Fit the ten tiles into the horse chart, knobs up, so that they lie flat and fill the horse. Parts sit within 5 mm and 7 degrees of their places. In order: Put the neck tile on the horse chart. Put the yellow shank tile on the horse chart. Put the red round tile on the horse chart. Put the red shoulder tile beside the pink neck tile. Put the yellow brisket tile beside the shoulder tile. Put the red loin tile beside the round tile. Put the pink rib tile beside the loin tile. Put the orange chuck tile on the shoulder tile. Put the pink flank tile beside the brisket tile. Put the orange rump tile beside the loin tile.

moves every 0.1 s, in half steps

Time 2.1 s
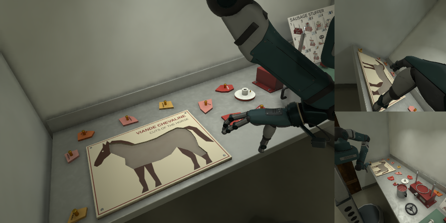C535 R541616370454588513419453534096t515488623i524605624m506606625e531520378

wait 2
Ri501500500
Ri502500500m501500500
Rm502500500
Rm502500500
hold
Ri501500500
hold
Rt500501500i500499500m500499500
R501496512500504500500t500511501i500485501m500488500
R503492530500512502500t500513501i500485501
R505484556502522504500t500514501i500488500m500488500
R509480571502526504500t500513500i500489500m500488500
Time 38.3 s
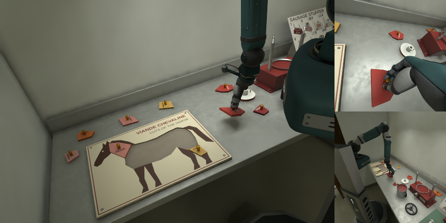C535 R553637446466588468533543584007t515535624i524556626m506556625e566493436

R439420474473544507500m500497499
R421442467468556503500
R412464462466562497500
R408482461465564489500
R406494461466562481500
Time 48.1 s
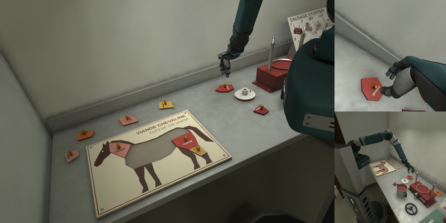C535 R560637518500600500486500599031t516523625i524569626m506570625e575509444

R498562498t500505500i500493500m500495500
R498570498t500505500m500495500
R498564496t500504500i500495500m500495500
R498550498t499505500i500494500m500495500
R500534500t499505500i500494500m500495500
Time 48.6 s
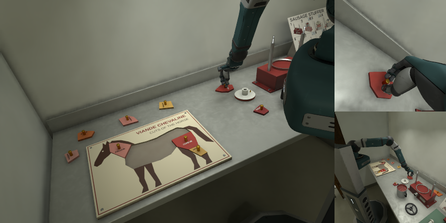C535 R560652518500600500486500599016t515530625i524560626m506562625e575523446

R500522500t500505500i500494500m500495500
R500510500t500505500i500493500m500495500
R500504498t500505500i500498500m500495500
Rt500505500i500500499m500495500
Rt500502499i500499499m500499499
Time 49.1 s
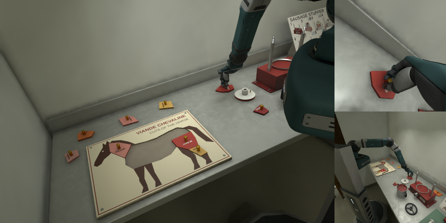C535 R560654518500600500486500599006t515535625i524556626m506556626e575526446

Rt500505498i499494498m500498498
Rt501506498i499493499m500497498
hold
Ri499496499
hold
Rt501507498
hold
R500494500t501505498i499498499m500498499
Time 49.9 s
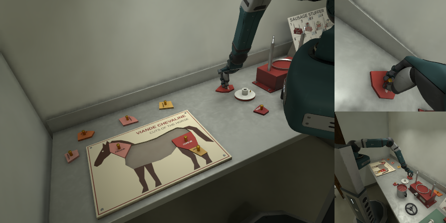C535 R560654518500600500486500599004t515535624i524553626m507556625e575526446

R500488500t501505499
R500472500i499497499
R498454496498500500500
R489430489496504504500
R478418476491508509500t500504499
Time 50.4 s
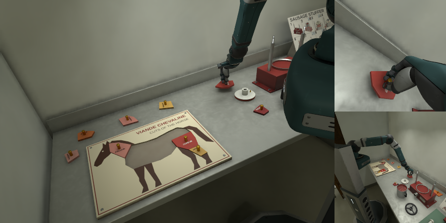C535 R559645517499600499487501599005t515535625i524553626m507556625e574517445

R460416456483516514500
R444426437478524518500
R431442424472530521500i499498499m500498499
R422458417468532521500
R417470413467532517500
